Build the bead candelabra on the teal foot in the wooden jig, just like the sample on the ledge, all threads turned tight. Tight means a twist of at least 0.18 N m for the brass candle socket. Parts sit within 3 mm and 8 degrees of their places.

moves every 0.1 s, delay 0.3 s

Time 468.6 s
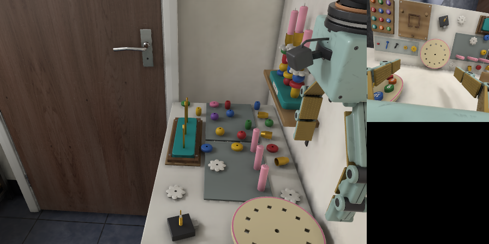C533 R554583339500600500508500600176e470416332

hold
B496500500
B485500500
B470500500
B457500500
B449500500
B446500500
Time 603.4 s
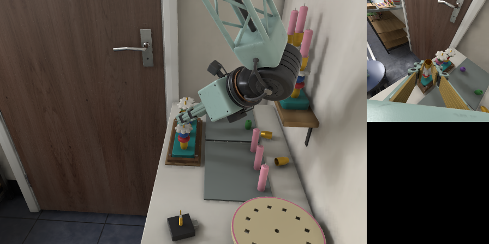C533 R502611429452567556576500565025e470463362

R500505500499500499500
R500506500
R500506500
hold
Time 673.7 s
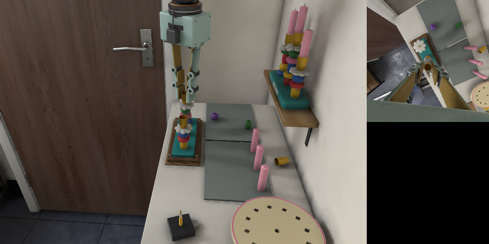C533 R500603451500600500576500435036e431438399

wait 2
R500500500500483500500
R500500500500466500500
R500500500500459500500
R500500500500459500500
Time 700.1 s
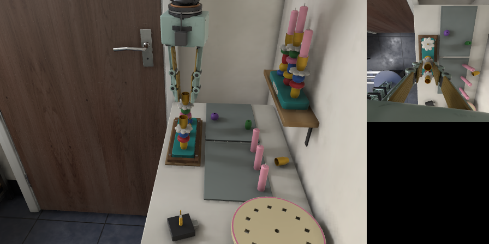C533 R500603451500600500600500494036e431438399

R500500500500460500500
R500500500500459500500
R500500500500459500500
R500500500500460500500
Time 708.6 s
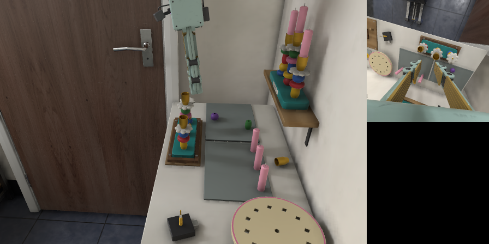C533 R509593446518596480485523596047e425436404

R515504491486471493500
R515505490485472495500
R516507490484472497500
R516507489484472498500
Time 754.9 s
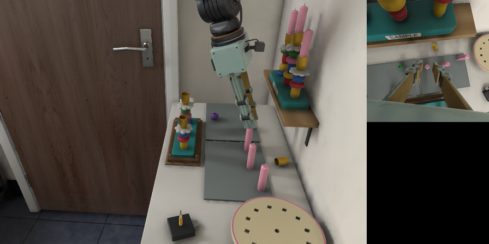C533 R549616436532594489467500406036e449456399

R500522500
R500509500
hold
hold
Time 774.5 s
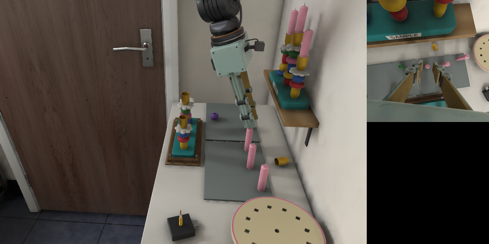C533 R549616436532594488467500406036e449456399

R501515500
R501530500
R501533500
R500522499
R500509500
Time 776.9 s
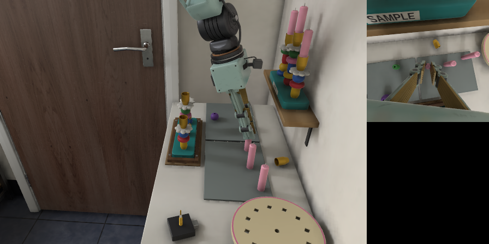C533 R550627436532594488467500406018e452463401

R501511500500500500500
R500510500
R500506500
hold
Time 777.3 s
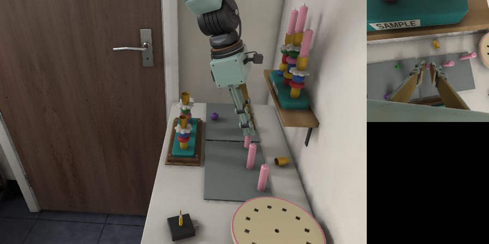C533 R549626436532594488467499406018e452463401

hold
hold
R500501500500500500511
hold
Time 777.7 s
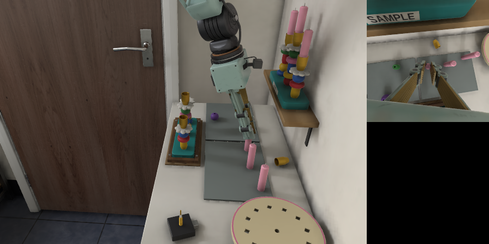C533 R549628436532594489467500406018e453464401

hold
hold
hold
hold
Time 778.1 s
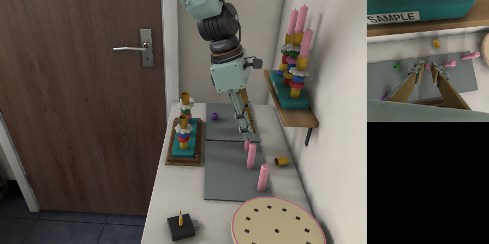C533 R549628436532594489467500406030e453464401

hold
hold
hold
R500483500
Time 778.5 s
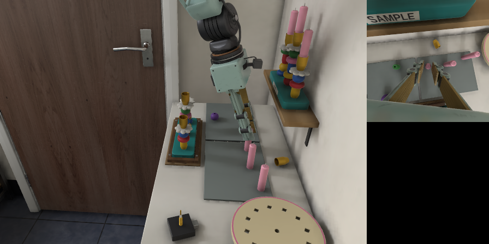C533 R549628436532594489467500406030e453464401

R500468500500500500506
R499467499
R500480500
R500493500
hold
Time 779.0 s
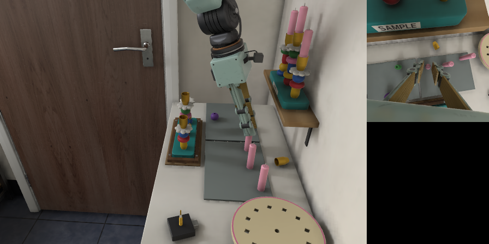C533 R549619436533594489467501406032e449457399

R500500500
hold
hold
hold
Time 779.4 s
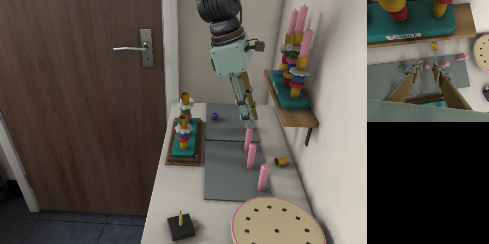C533 R549616436532594489467500406036e449456399

R500516500
R500530500
R501533500
R500522500
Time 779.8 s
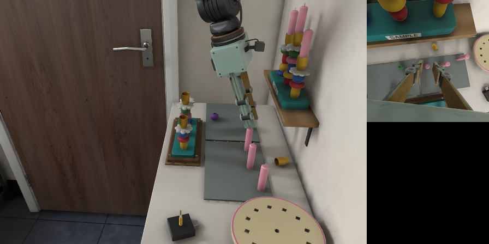C533 R549616436532594489467500406036e449457399

R500510500
hold
hold
R500500500500500500478
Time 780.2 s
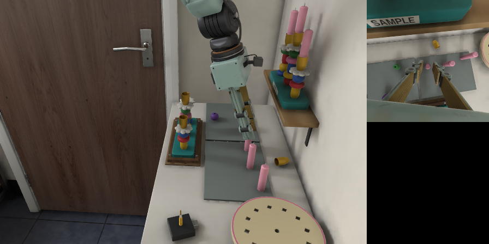C533 R549628436532594488467500406036e453464401

hold
hold
hold
hold
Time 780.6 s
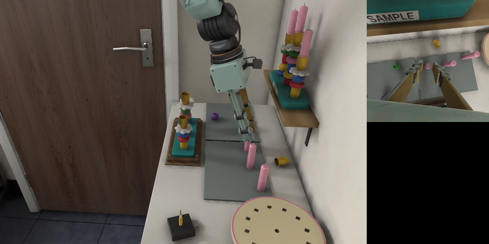C533 R549628436532594488467500406035e453464401

hold
hold
R500500500500500500493
R500500500500500500504
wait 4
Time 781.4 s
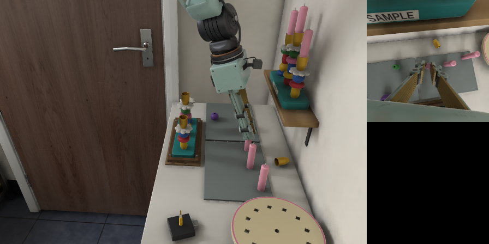C533 R549628436532594488467500406018e453464401

R500490500
R500484500
R499490500
R501505501
R501511500
R500510500
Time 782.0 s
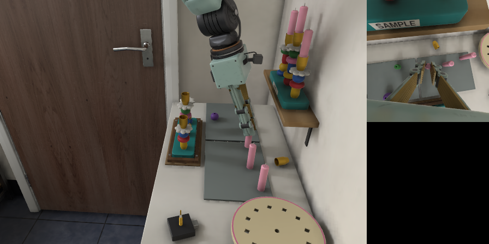C533 R549624436532594489467500406018e451461401

R500506500
hold
hold
hold
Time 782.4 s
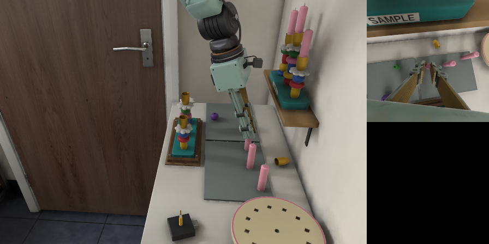C533 R549628436532594488467500406018e453464401

hold
R500500500500500500511
hold
hold
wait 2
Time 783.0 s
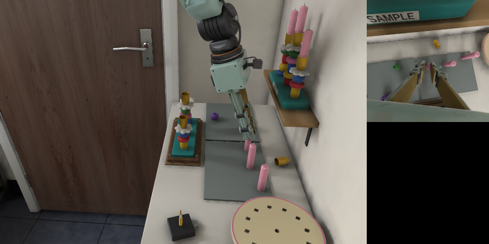C533 R549628436532594488467500406018e453464401

hold
hold
hold
hold
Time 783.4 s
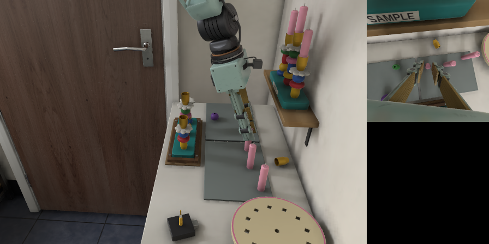C533 R549628436532594488467500406030e453464401

R500483500
R499468500500500500506
R498467500
R500480501
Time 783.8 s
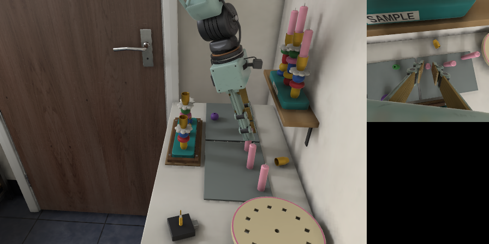C533 R549628436532594488467500406030e452462401

R500493500
hold
R501500500
hold
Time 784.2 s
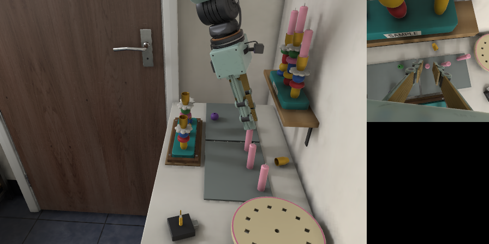C533 R549616436532594489467500406036e449456399

hold
hold
R500515500
R500530500
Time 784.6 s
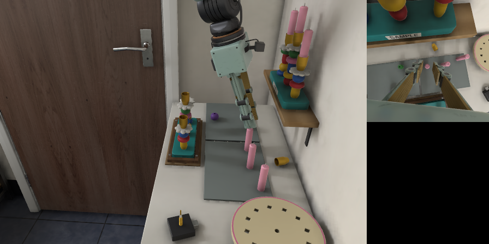C533 R549616436532594488467500406036e449456399

R501533501
R500522500
R500509500
hold
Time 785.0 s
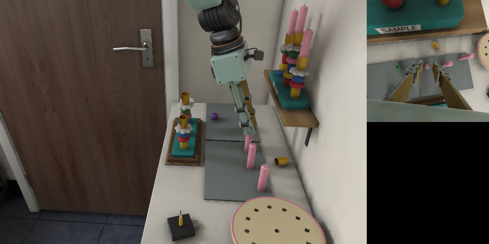C533 R549626436532594488466499406036e452462401

hold
R500500500500500500478
hold
hold
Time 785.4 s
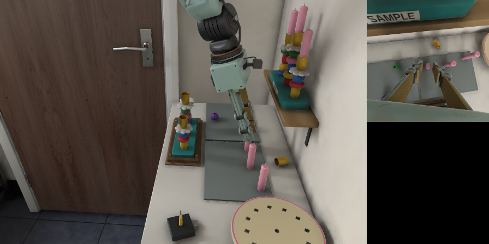C533 R549628436532594488467500406036e453464401

hold
hold
hold
hold
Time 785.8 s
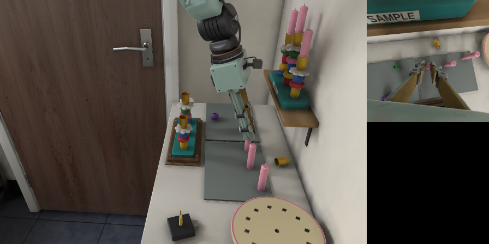C533 R549628436532594488467500406019e453464402

R500500500500500500493
R500500500500500500504
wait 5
R500491500
R500484500
R499490500
R500504500
R500511500
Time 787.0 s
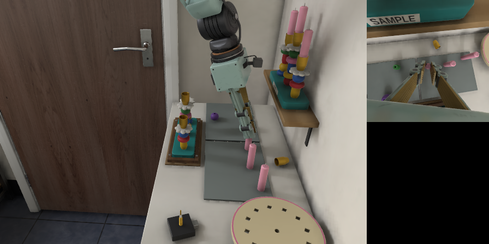C533 R549624436533594489467500406018e452462401

R500510500
hold
R500503500
hold
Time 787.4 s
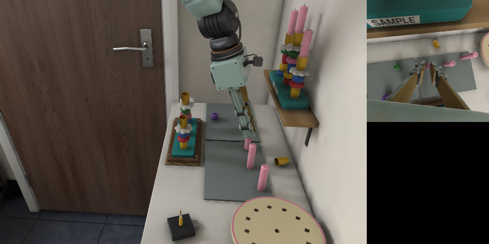C533 R549627436532594488467500406018e452463401

hold
R500500500500500500511
R500500500
hold
hold
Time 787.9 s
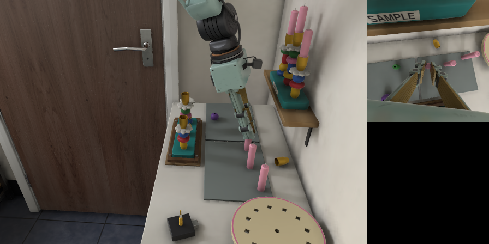C533 R549628436532594488467500406018e453464401

hold
hold
hold
hold
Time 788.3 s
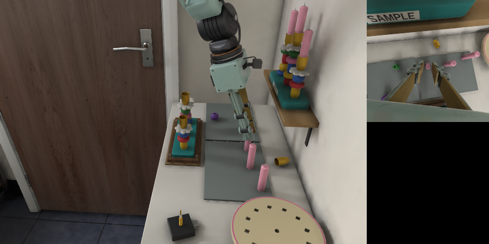C533 R549628436532594488467500406030e453464401

hold
R500483500
R500467500500500500506
R499466499
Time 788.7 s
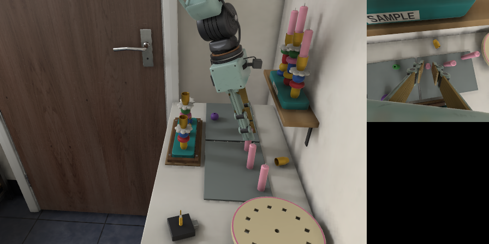C533 R549628436532594488467500406030e453464401

R500481500
R500494500500500501500
R500497500
hold
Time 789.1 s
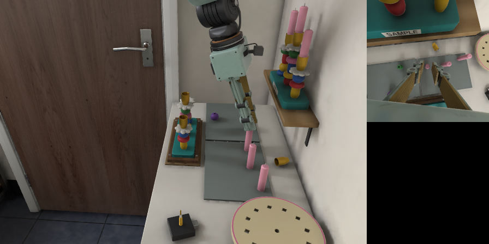C533 R549617436533594489467500406033e449456399

hold
hold
hold
R500515500
